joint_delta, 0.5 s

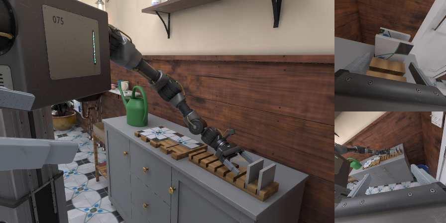R joints -28 63 52 132 -62 38 -97, 343 -348 435, 35 87 -34, 86 -44 -26, 110. L joints 42 45 -89 60 17 20 -112, 641 339 70, 74 -56 -37, -60 -80 0, 110. Torso joints 925. Base. Camera 536 -524 505, -26 94 -24, 96 27 2

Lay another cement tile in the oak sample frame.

R500500501501500500501500 L503447508425498522503500 B500500500
